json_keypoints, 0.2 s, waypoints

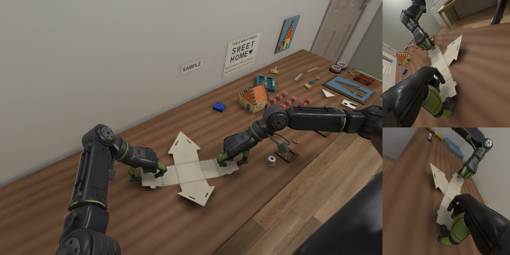R 421 -136 21, 3 7 -100, 35 93 8, 24, tips 17 19 108, 17 72 107, 6 44 74, -10 40 66, -21 39 59. L 520 127 20, -2 -6 -100, 35 94 -6, 22, tips 17 -19 107, 17 -73 107, 5 -40 64, -10 -40 66, -21 -39 60. Base. Camera 86 304 670, 59 -45 -67, -56 -82 6
{"right": {"points": [417.1, -144.4, 140.5, 413.2, -156.6, 19.2, 428.4, -115.5, 22.5], "thumb": [16.9, 19.1, 107.7], "index": [16.9, 72.2, 107.5], "middle": [6.4, 43.7, 73.8], "ring": [-9.6, 40.4, 66.1], "little": [-21.3, 39.2, 59.5]}, "left": {"points": [522.0, 133.7, 140.2, 527.1, 146.6, 19.2, 512.3, 107.0, 21.8], "thumb": [16.9, -19.1, 107.2], "index": [16.7, -72.6, 107.5], "middle": [5.4, -40.2, 63.9], "ring": [-10.0, -39.9, 66.1], "little": [-21.1, -39.0, 59.6]}, "base": [0.0, 0.0, 0.000]}

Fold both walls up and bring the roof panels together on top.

{"right": {"points": [417.2, -141.4, 144.1, 414.0, -151.7, 22.9, 427.9, -114.0, 26.0], "thumb": [16.9, 23.1, 105.7], "index": [16.9, 72.3, 107.4], "middle": [6.5, 43.7, 73.7], "ring": [-9.7, 40.4, 66.2], "little": [-21.3, 39.0, 59.1]}, "left": {"points": [521.6, 131.3, 143.3, 526.2, 143.1, 22.2, 511.9, 104.9, 24.9], "thumb": [16.6, -20.6, 106.0], "index": [16.7, -72.7, 107.5], "middle": [5.4, -40.2, 63.8], "ring": [-10.1, -40.3, 65.5], "little": [-20.8, -38.9, 59.7]}, "base": [-0.1, 0.0, 0.000]}
